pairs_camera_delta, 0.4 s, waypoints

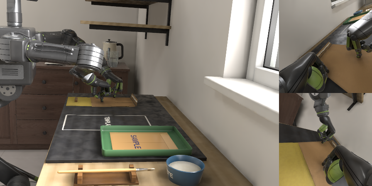R -192 36 1511, 10 92 37, 67 -34 66, 0, tips 21 44 80, 17 47 124, 6 43 74, -10 40 67, -22 39 60. L -138 15 1629, 2 100 -6, -92 4 40, 0, tips 21 -44 80, 17 -47 124, 6 -44 74, -10 -40 66, -22 -39 60. Base. Camera 413, 6 -97 -22

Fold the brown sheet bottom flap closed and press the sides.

R: position x=-43 y=+18 z=-8 rotation rx=-1.9 ry=-1.0 rz=+2.0 thumb thumb_x=+1 thumb_y=+0 thumb_z=+0 index index_x=+4 index_y=-22 index_z=-11 middle middle_x=+0 middle_y=+0 middle_z=+0 ring ring_x=+0 ring_y=+0 ring_z=+0 little little_x=+0 little_y=+0 little_z=+0 | L: position x=-1 y=+12 z=+5 rotation rx=+0.5 ry=-0.3 rz=+0.9 thumb thumb_x=+1 thumb_y=+0 thumb_z=+0 index index_x=-3 index_y=-15 index_z=+3 middle middle_x=+0 middle_y=+0 middle_z=+1 ring ring_x=+0 ring_y=+0 ring_z=+0 little little_x=+0 little_y=+1 little_z=+1 | base forward=+0 left=+0 turn_left=+0.0
